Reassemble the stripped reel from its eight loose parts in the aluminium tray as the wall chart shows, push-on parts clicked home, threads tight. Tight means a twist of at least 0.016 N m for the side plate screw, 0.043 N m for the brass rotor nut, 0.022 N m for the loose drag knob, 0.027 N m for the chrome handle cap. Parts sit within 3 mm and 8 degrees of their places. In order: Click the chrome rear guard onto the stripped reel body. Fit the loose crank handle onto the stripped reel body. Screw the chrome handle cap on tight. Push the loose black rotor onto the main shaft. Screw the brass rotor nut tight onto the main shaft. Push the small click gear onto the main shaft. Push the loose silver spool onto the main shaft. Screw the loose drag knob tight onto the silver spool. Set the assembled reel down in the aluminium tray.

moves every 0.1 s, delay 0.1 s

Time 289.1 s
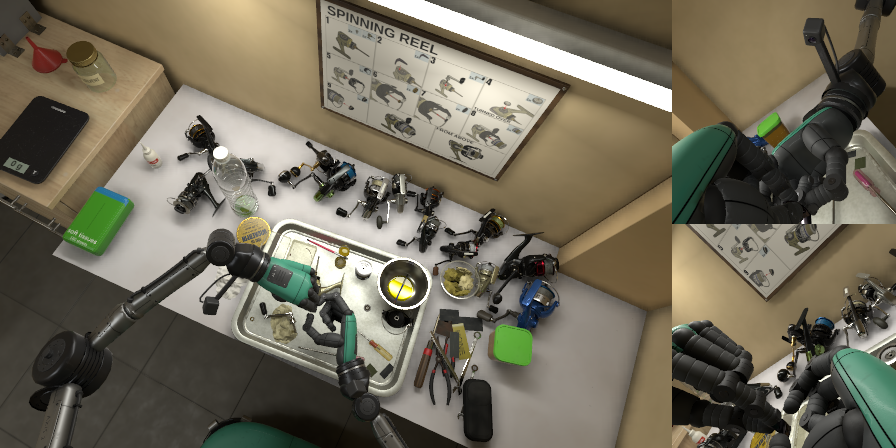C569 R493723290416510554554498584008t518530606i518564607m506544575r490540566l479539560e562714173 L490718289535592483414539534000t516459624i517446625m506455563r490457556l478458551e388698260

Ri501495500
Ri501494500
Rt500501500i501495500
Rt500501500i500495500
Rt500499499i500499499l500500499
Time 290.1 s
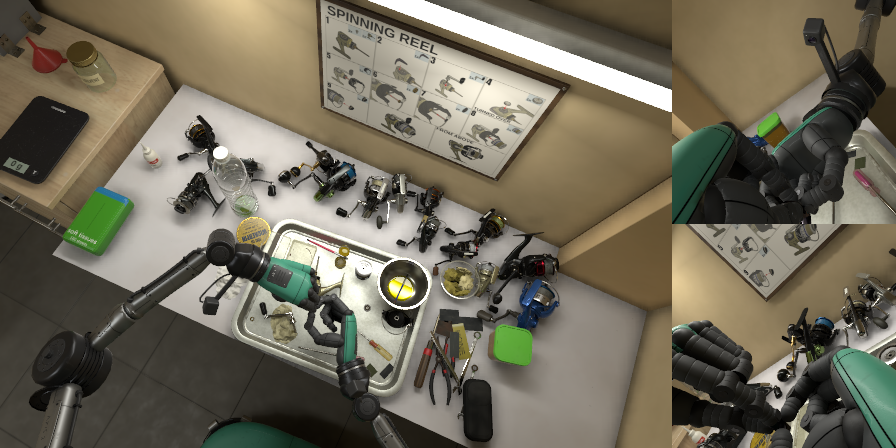C569 R493723290416510554554498584001t518534606i519556608m506544571r490540563l479539557e562714173 L490718289535592483414539534000t516459624i517446625m506455563r490457556l478458551e388698260

Rm500500497r500500497l501501498
Rm500500497r500500497l500500498
hold
Rm500500497r500501497l500500498
hold
Rm500500497l500501498
hold
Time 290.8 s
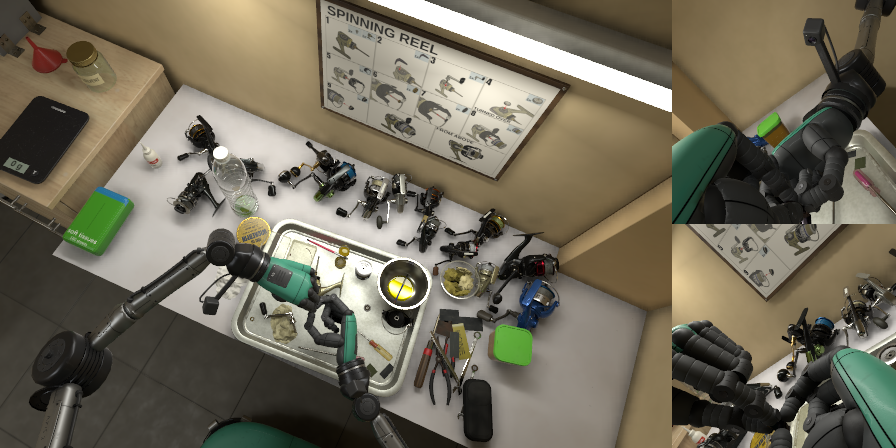C569 R493723290416510554554498584001t518534606i519556608m507544564r490541557l479540552e562714173 L490718289535592483414539534000t516459624i517446625m506455563r490457556l478458551e388698260

Rm500501498r499501499l500501499
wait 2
Rr500502499l500501499 Lt501495498i501505498
Lt500501500i500501500
Li500499500
Lt500501500i500498500
Lt500502500i499498500
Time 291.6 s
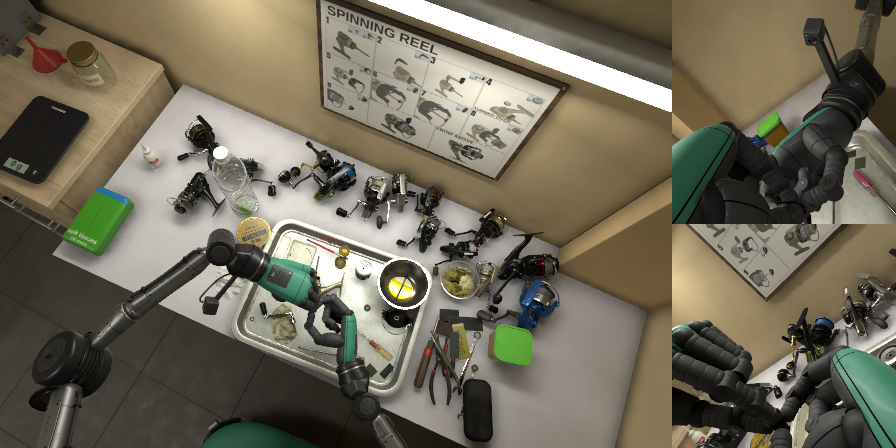C569 R493723290416510554554498584001t518534606i519556608m507545563r490543556l478542551e562714173 L490718289535592483414539534000t516460625i517445625m506455563r490457556l478458551e388698260

Lt500503500i499497500
Lt500507500i499495500m500502503r500502503l500501503
Lm500503505r500503504
Lt500504500m500500505r500502507l501502506
Rt500503498i500497498l500500501 Lm500500504l501501503
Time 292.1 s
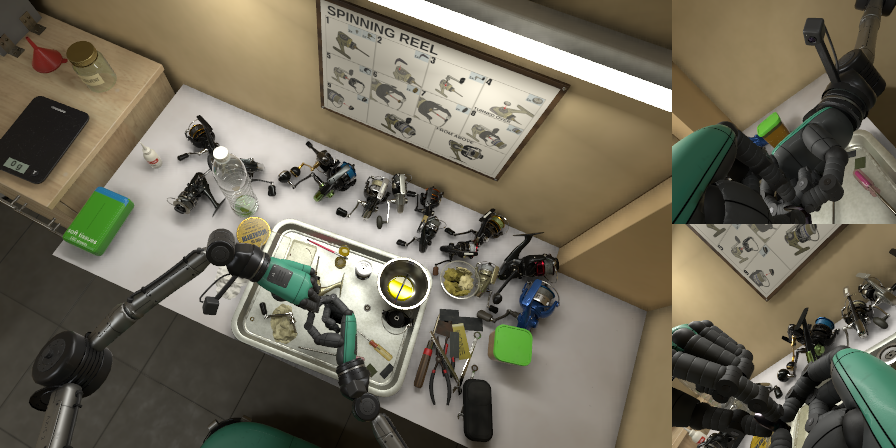C569 R493723290416510554554498584001t518534606i519556608m507545563r490543556l478542550e562714173 L490718289535592483414539534003t515467625i516440625m506458567r490459559l478460553e388698260

Rt500502499i500498499m500500502r500499502l501499502 Lr500500504
Rm500499503r500499503l501499503 Lm500500502r500500502l500500502
Rm500499504r500499503 Lm500500502r500500502l500500503
Rr500499502l500500502 Lm500500502r500500502l500500502
L499498500m500500502l500500502
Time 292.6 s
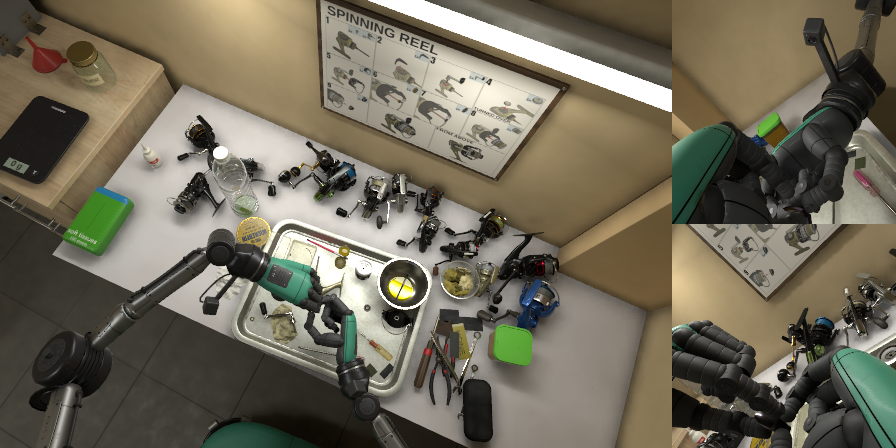C569 R493723291416510554554498584001t518534606i519556608m507544566r490542559l479541553e562714173 L490718289535592483414539534005t515468625i516439625m506457571r490460565l478461558e388698260

L498495501m500500502
L497491501m500500502
L496490501l501500500e496493502
L495489502m500499502
L495486503
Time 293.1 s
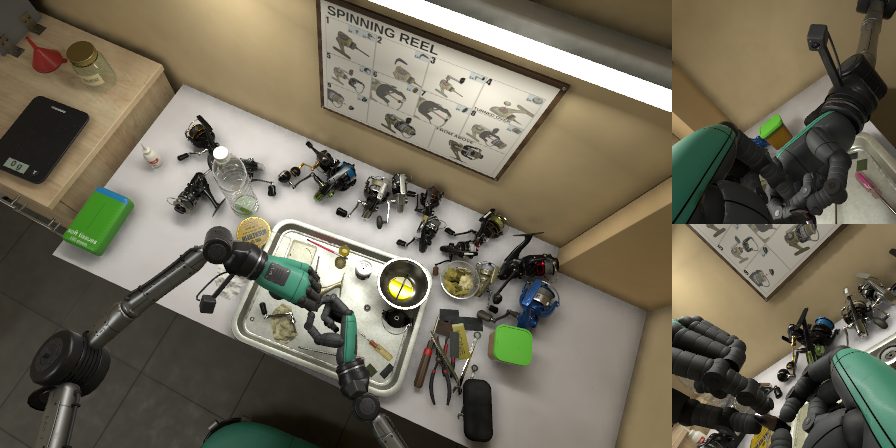C569 R493723290416510554554498584001t518534606i519556608m507544567r490541560l478541554e562714173 L489715289535592483414539534004t515468625i516439625m506457573r490460566l479461559e387695261

L494484502
L494482503
L495486502
hold
hold
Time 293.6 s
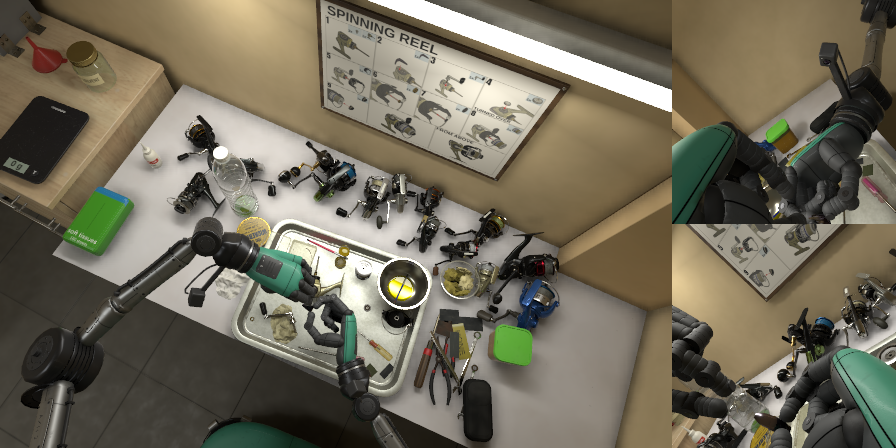C569 R493723290416510554554498584001t518534606i519556608m507544567r490541560l478541554e562714173 L486708291535592483414539534005t515468625i516439625m506456575r490460566l479461559e386693262

hold
R512498492
R525497484
R532496479
R530497481500499501500
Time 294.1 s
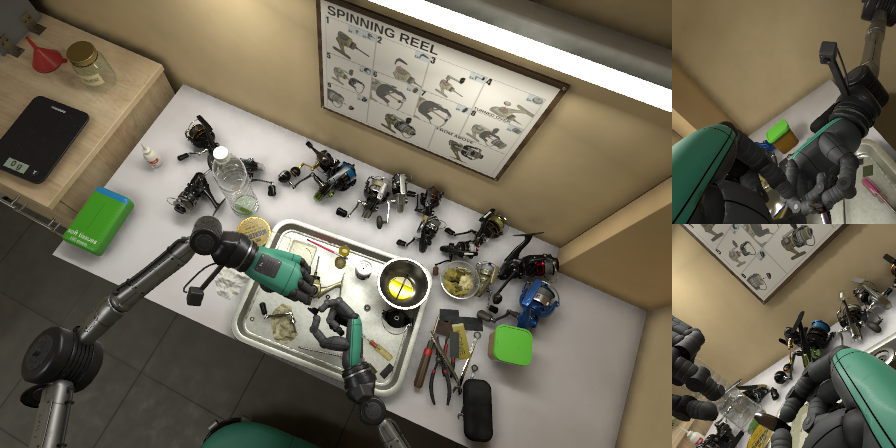C569 R499722287417510554554498584001t518534606i519556608m507544567r490541560l478541554e565712165 L486708291535592483414539534005t515468625i516439625m506456575r490460566l479461559e386693262

R520497488498497505500
R510498495496494509500t500503498i501497498
R504499500495492512500t500502499i501498499
R504500500494491512500 L500501501500499501500t499503500i499497500
R504499500493492511500m500500501 L505505506501497506500t499508500i499492500
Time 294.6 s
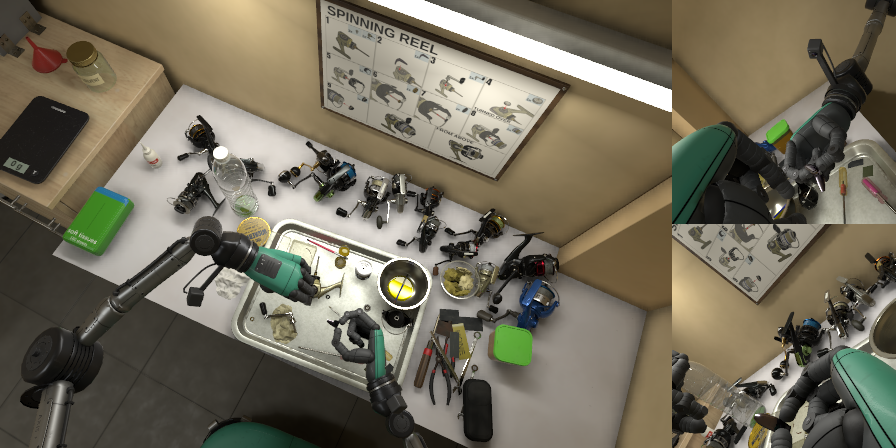C569 R506721282412502547547509588001t518534606i519556608m507544567r490541560l478541554e566711160 L486708291535592483414539534005t515468625i516439625m506456575r490460566l479461559e386693262

R504499499492492510500t500503499i500497499r500500501e505493504 L510510512501494512500t499513500i499487500
R504499499491492510500e504493505 L513513516501492515500t500516500i500483500
R504500499490492509500e504493505 L513514517502492515500t501518500i500482500
R504498500490493508500e505491505 L513514516502492515500t501518500i500482500
R503499499489494508500e506491505 L513515516502492516500t500519500i500483500
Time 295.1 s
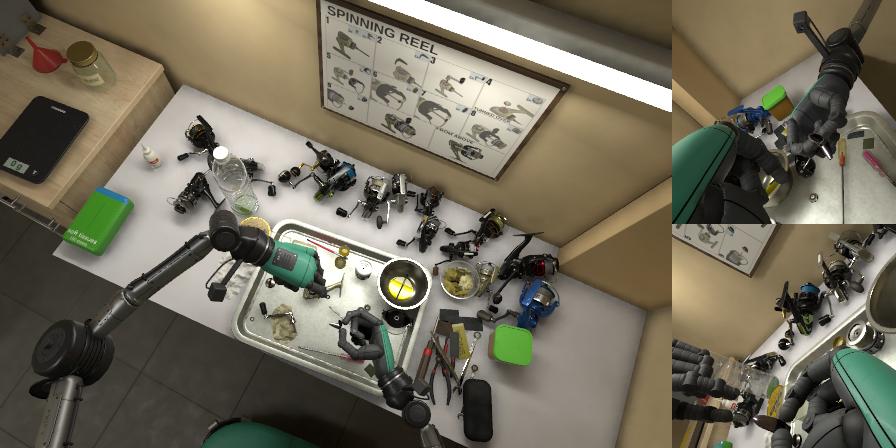C569 R508720281407491535531530590001t517534606i519556608m507544568r490541561l478541554e568708163 L491714298516598488405519525036t515488625i515417626m506456575r490460566l479461559e396687265

R503499499488494508500 L514515516502492516500t500518499i500485500
R503500499488494507500 L514515516502492515500i500489499
R504498499488495507500 L512515515502492515500
R504498498487496506500 L510516513502492514500
R504498498486496505500 L507519509501495509500
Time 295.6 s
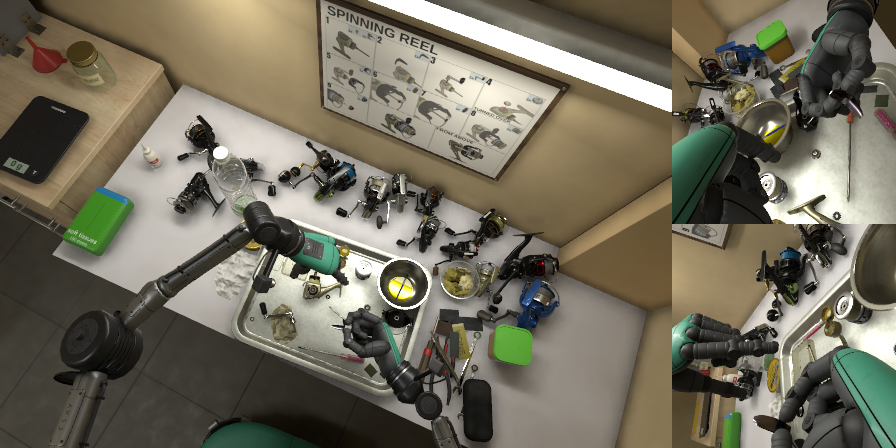C569 R510719281405485529517551584001t517534606i519556608m507544568r490541561l478541554e572702165 L496722306491599490401492511067t515509624i515398625m506456575r490460566l479461559e412681267

R503499498486496505500 L504521505501498504500
R503499498485497505500 L501523503
R502498498485498504500 L501524501
R503497498485498503500 L500525500
R503498498485499503500 L500523500
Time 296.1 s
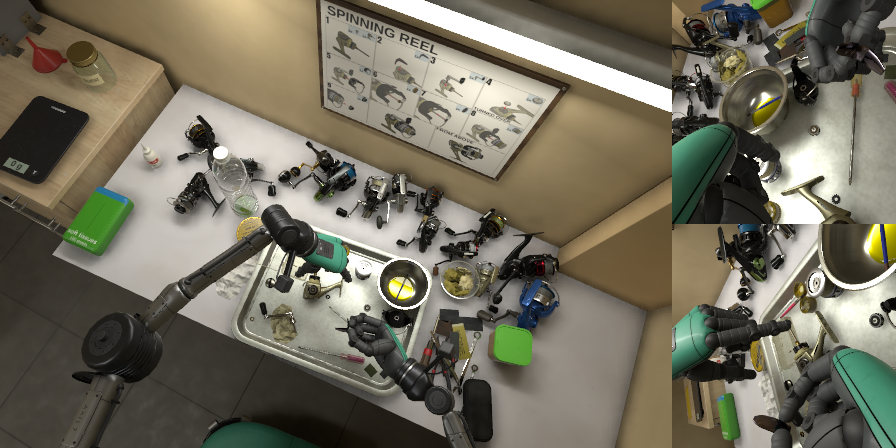C569 R511719280406483528508572569001t517534606i519556608m507544568r490541561l478541554e575694168 L497733308485598491401486508067t515509624i515397625m506456575r490460566l479461559e416685265

R503498498484500503500 L499515500
R503498497483501502500
R503497497483501502500
R503497498484501502500 L500499499
R503497498484502501500
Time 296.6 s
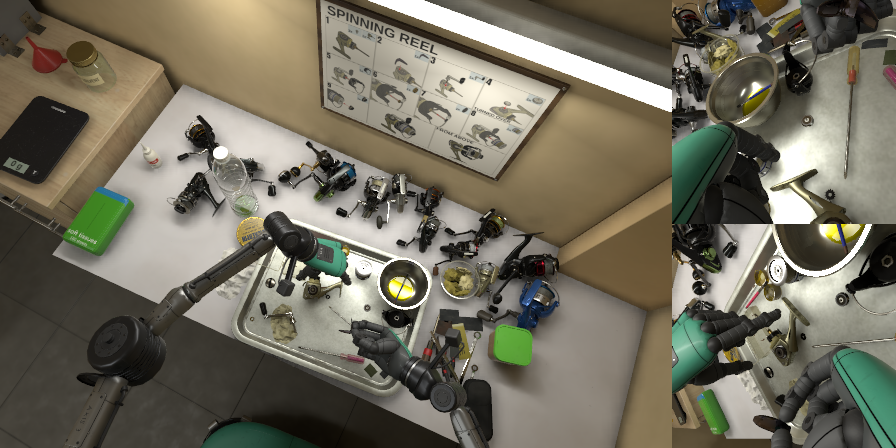C569 R513718279407487533504589546001t517534606i519556608m507544568r490541561l478541554e577687170 L497738308485598491401486508067t515509624i515397625m506456575r490460566l479461559e416686265

R503497498483504500500
R502497497483505500500
R502497497483505500500
R503497497483506500500
R503497497483507499500e502485504
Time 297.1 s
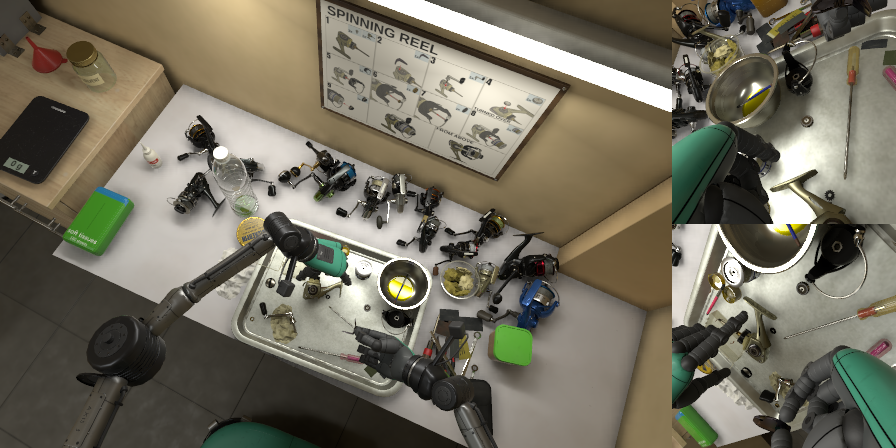C569 R514717278410496543505598519001t517534606i519556608m507544568r490541561l478541554e578681171 L497738308485598491401486508067t515509624i515397625m506456575r490460566l479461559e416687265

R503497497483507499500
R502496498484507499500
R501498499490505499500
hold
R500500499
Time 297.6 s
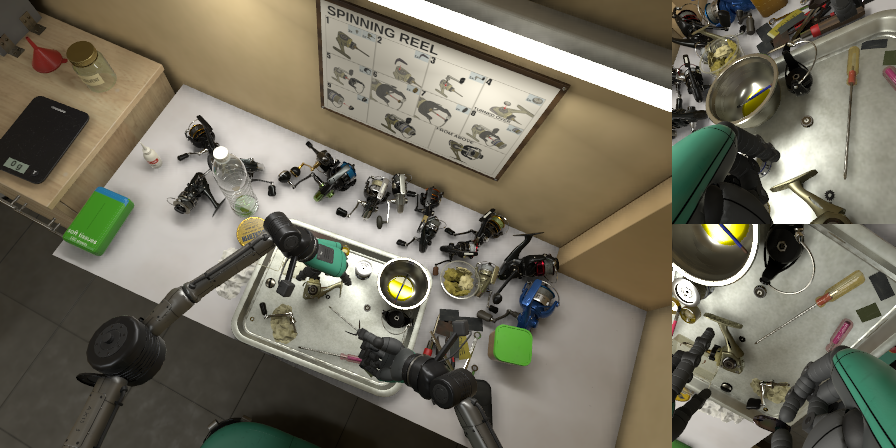C569 R516716277415509552507600495001t517534606i519556608m507544568r490541561l478541554e579676173 L497738308485598491401486508067t515509624i515397625m506456575r490460566l479461559e416687265

hold
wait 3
Li501499500m500500504
Lt500501500i504498500m499497521
Lt500502500i507498500m498476542
Lt500503499i507498500m499452543
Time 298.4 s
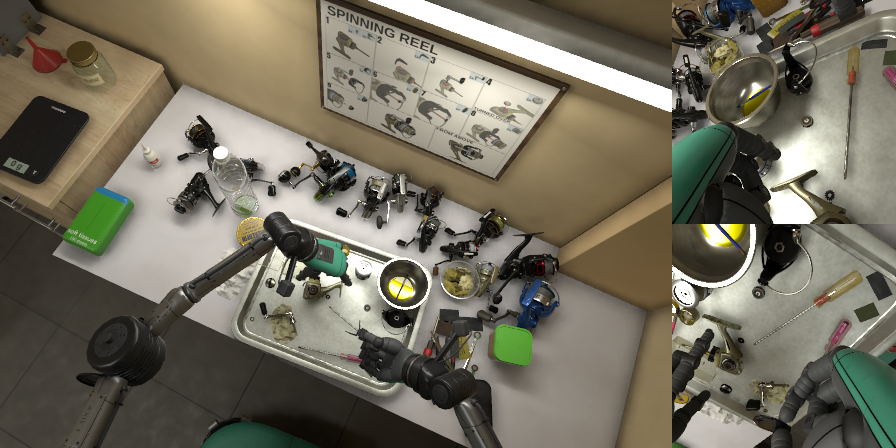C569 R516716277415509552507600495001t517534606i519556608m507544568r490541561l478541554e579676173 L497738308485598491401486508071t515510624i519396625m505453598r490460566l479461559e416687265

Lm500443527
Lm502465509
Lm502480501
hold
hold
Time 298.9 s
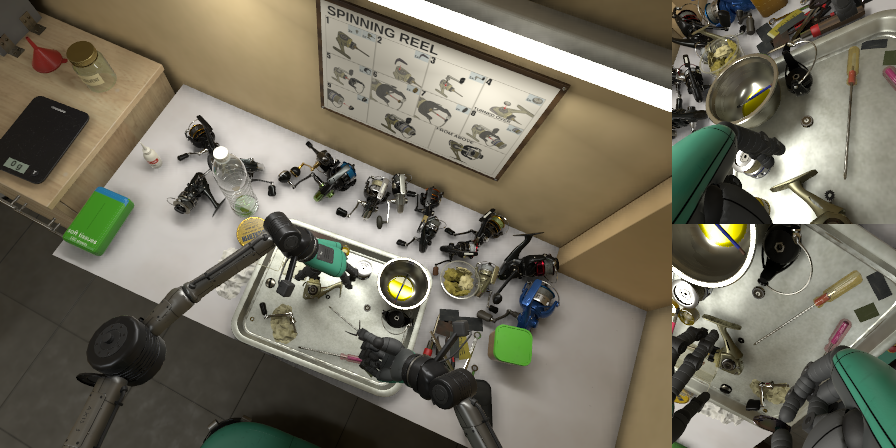C569 R516716277415509552507600495001t517534606i519556608m507544568r490541561l478541554e579676173 L497738308485598491401486508096t515512623i523395624m507395626r490460566l479461559e416687265

hold
L498506499t500495502i500501501m500501500
L497513498t500497501i500503501m500504500e495503500
L496518497e494505499
L496516498501500499500
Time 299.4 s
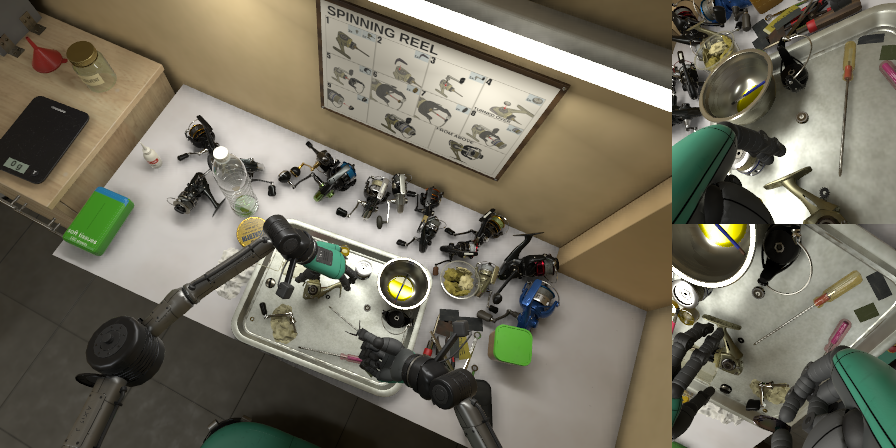C569 R516716277415509552507600495001t517534606i519556608m507544568r490541561l478541554e579676173 L496742307485598491401486508096t515509624i523397625m507397626r490460566l479461559e415688265

L497515498
L498514499
L499513499
L500512499
hold
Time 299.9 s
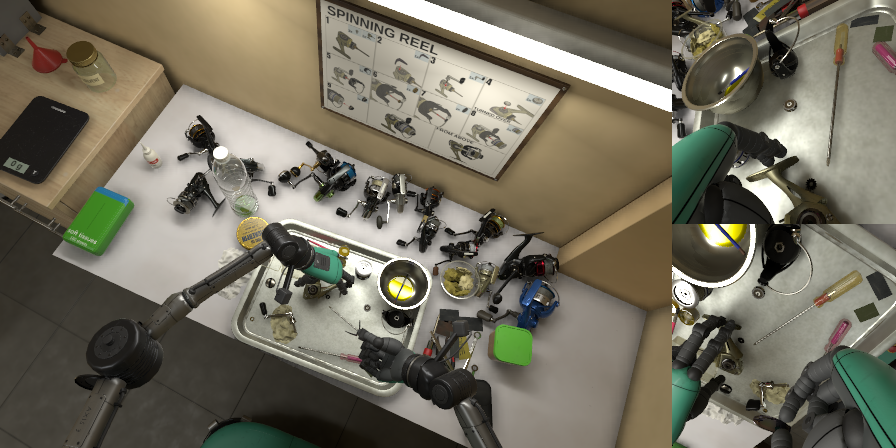C569 R516716277415509552507600495001t517534606i519556608m507544568r490541561l478541554e579676173 L495749307486599492401487508096t515509624i523397625m507397626r490460566l479461559e414691264

L500503500
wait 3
L500499500t500494501i501504500m500504500
hold
Li500504500m500504500
Lt500498500i500504500m500504500
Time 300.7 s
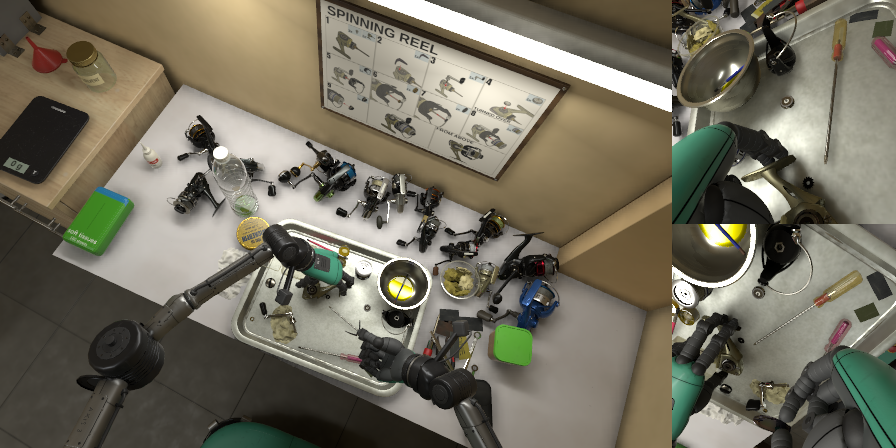C569 R516716277415509552507600495001t517534606i519556608m507544568r490541561l478541554e579676173 L495750307486599492401487508089t515505624i524401626m507400626r490460566l479461559e414691264

Lt500503500i500505500m500499500
Lt500495501i500503501m500503500
Lt500477503i499509502m500511500r500500497l500500498
Lt501460501i499518502m499520499
Lt501459500i499522501m499521499r500500497l501500497
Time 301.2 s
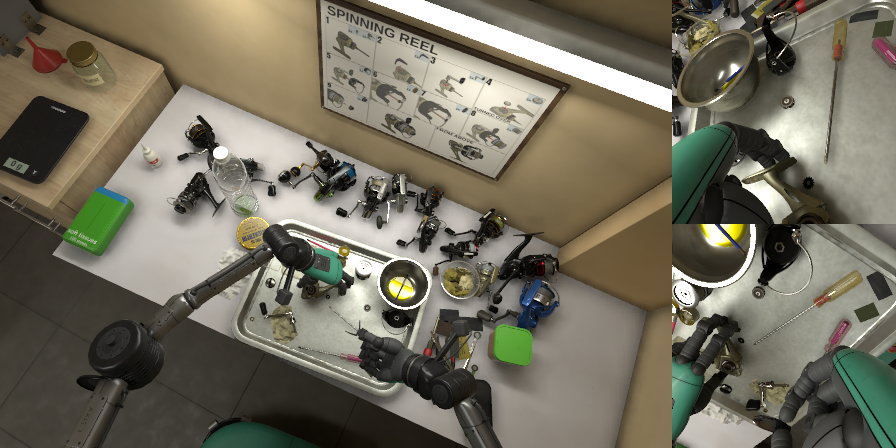C569 R516716277415509552507600495001t517534606i519556608m507544568r490541561l478541554e579676173 L495750307486599492401487508084t515502626i524404626m507403625r490460564l479461558e414691264

Lt502460498i499523500m499522498r500500497
Ll501500498
Lr500500497l500500498
Lm500521498r500500497l500500498
hold
Lr500499497l500499498
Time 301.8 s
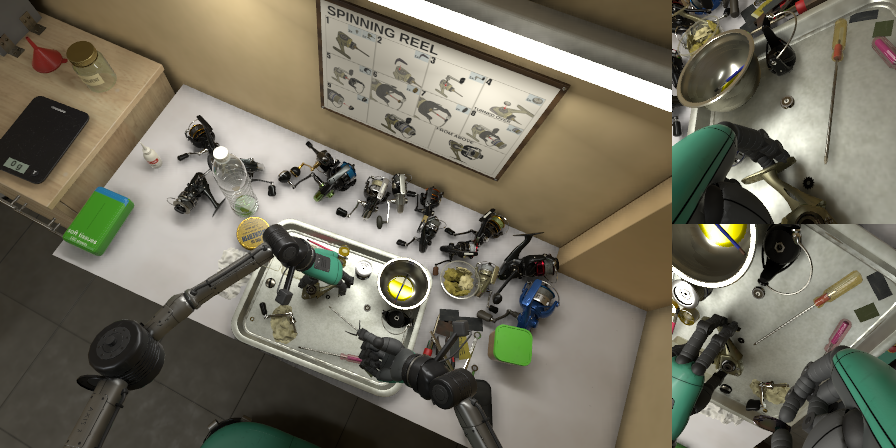C569 R516716277415509552507600495001t517534606i519556608m507544568r490541561l478541554e579676173 L495750307486599492401487508082t515501626i524405626m507403625r490460559l479461554e414691264

hold
hold
Lr500499499l500499499
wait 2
L500492500r499499499l500499499
L500485500
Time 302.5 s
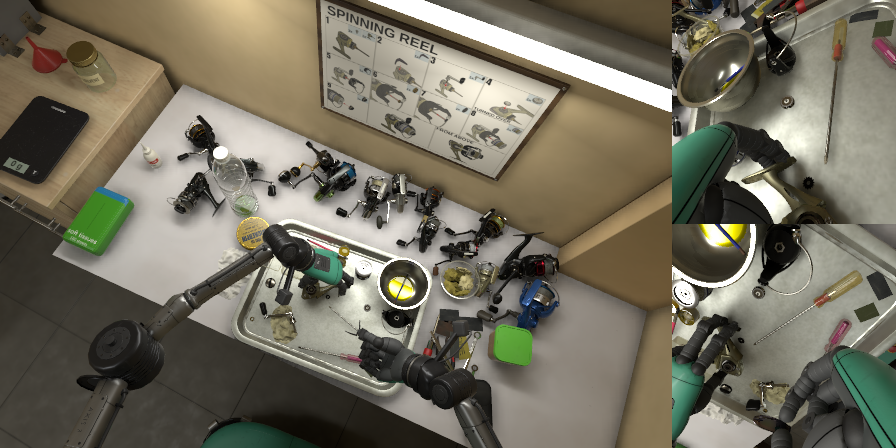C569 R516716277415509552507600495001t517534606i519556608m507544568r490541561l478541554e579676173 L495750307486599491401487508082t515501626i524405626m507403625r490458557l478458551e414691264

L499480500
L498481499500499500500
L496482499499493499500
L495483500499487498500
L493485500499483498500
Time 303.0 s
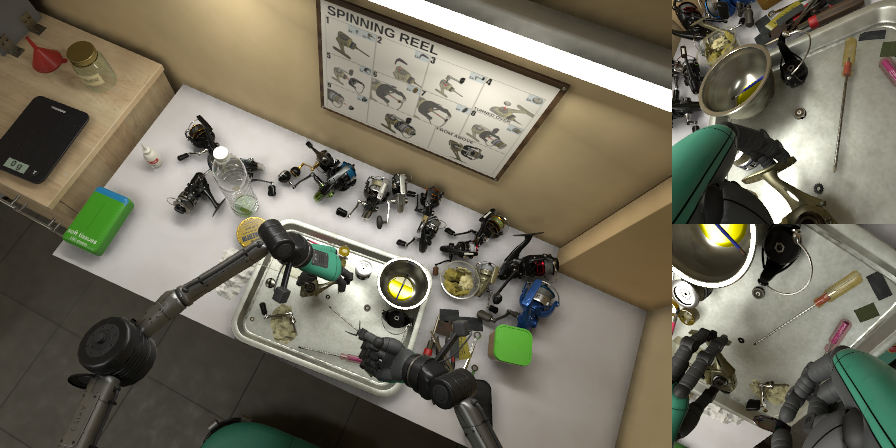C569 R516716277415508552507600495001t517534606i519556608m507544568r490541561l478541554e579676173 L494741307488599490401488499082t515501626i524405626m507403625r490458556l478458551e409689265

L492486500500482498500
L491486499500482498500e474495501
L492486499500483497500e476494501
L492485499499483497500
L492486500499482498500
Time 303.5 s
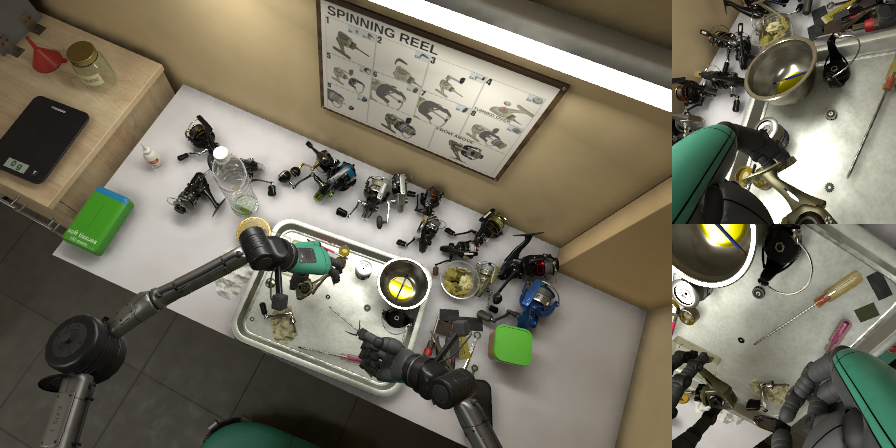C569 R516716277415509552507600495001t517534606i519556608m507544568r490541561l478541554e579676173 L491734306496599487405492469082t515501626i524405626m507403625r490458556l478458551e397687265

L491485500499482498500
L491486499499482498500
L492486499500482497500
L492486499500482497500
L492486499500483498500
